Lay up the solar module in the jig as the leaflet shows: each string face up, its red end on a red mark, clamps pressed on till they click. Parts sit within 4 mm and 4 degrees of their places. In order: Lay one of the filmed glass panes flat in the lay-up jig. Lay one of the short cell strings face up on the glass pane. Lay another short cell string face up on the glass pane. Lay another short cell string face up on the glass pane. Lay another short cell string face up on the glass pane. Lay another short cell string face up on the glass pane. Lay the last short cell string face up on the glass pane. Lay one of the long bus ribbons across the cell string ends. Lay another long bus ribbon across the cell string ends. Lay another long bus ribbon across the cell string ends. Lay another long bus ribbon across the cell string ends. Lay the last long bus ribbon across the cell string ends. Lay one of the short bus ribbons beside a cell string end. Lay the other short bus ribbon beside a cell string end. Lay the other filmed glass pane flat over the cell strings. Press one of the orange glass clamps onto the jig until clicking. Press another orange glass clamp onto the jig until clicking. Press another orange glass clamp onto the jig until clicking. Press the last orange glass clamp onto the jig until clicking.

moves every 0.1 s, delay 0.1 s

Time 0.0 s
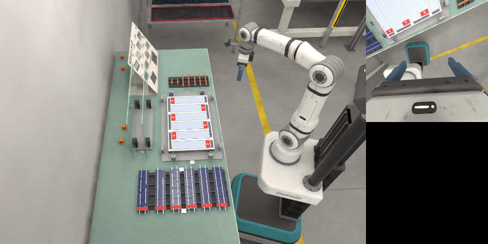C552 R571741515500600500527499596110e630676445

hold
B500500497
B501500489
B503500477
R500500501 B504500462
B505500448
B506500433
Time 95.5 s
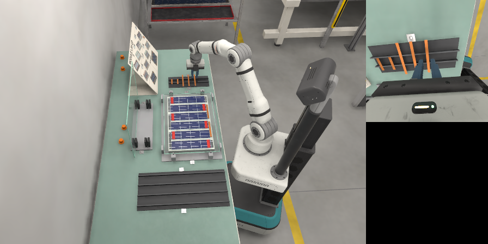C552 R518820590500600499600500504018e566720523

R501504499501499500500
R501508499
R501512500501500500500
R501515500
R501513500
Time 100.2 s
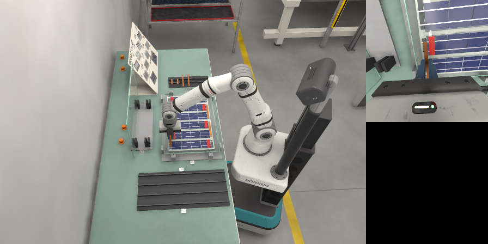C552 R480816466500600501600500505007e559707468

hold
hold
R499503501
R499506501500500499500
R498510501
R498512501499500500500
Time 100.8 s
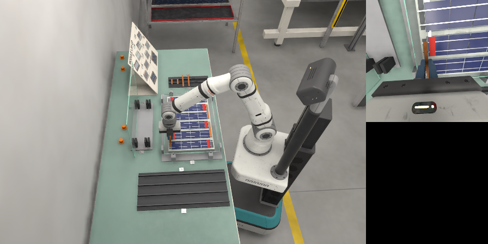C552 R480817467500600501600500505007e558708468

R499510501
R500506501500500500500
hold
R500501500500500500505
hold
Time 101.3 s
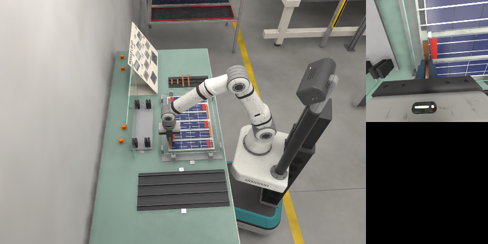C552 R479821467500600500600500505009e555709468

hold
hold
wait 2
R501495502
R502489506500500500506
R504484517
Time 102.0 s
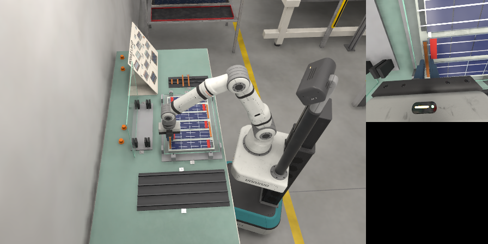C552 R480819468500600500600500505012e556708469

R506484529
R509488541
R510493549
R511498553
R512500554
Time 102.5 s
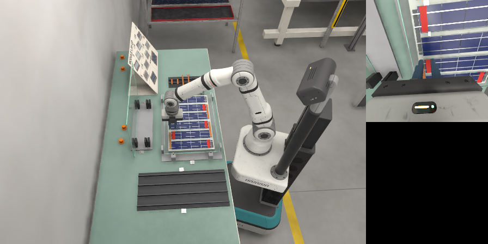C552 R484814489500600500600500505018e561706477

R512500554
R512500554
R511500554
R511500554
R511500554
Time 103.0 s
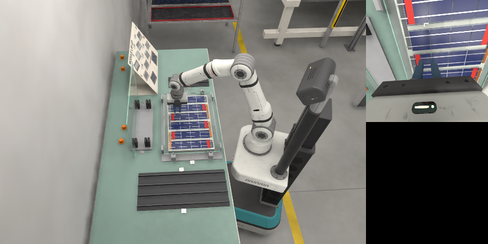C552 R491814518500600500600500505018e563707487

R512500554
R512500554
R512500554
R511500554
R511500553
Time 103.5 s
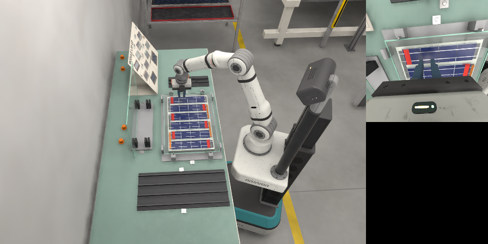C552 R497814546500600500600500505018e562710499

R512500553
R512500554
R511500554
R511502553
R511507550
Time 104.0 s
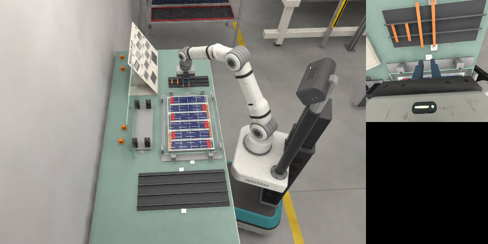C552 R503814574501600500600499505018e561717514

R510511546
R508512535
R505510522
R502505510
hold
